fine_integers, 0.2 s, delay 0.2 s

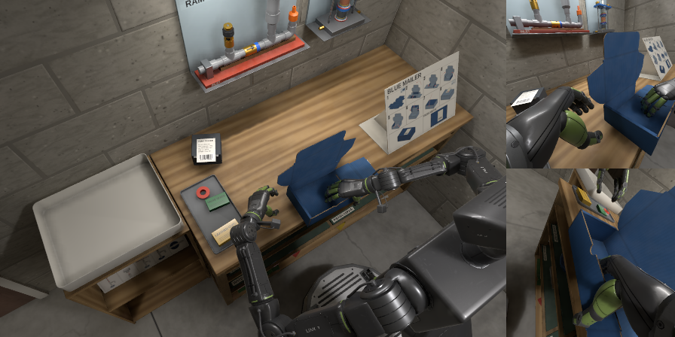R 387 -51 792, 7 4 -100, 64 77 8, 96, tips 15 -8 123, 21 106 124, 4 106 125, -12 107 122, -28 105 102. L 482 211 907, -3 -62 -78, -85 43 -30, 46, tips 15 -16 125, 21 -78 126, 4 -78 125, -12 -78 121, -27 -80 109. Base. Camera 98 551 1990, 43 -28 -86, -53 -85 0
38744,-5056,79197,10547,29042,990,9600,1542,-813,12289,2147,10594,12415,389,10584,12522,-1249,10666,12186,-2819,10454,10212,48193,21077,90703,12962,-23439,7902,4642,1454,-1630,12460,2081,-7775,12557,388,-7769,12531,-1218,-7846,12127,-2710,-7981,10890,0,0,0

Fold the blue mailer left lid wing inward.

38509,-5604,77607,10783,29344,-55,9502,1555,-868,12287,2139,10594,12435,297,9872,12819,-1240,10590,12189,-2810,10472,10220,52381,20262,93123,15638,-20453,7917,4690,1465,-1607,12460,2078,-7837,12564,392,-7824,12525,-1214,-7852,12123,-2717,-7997,10889,-12,0,-4
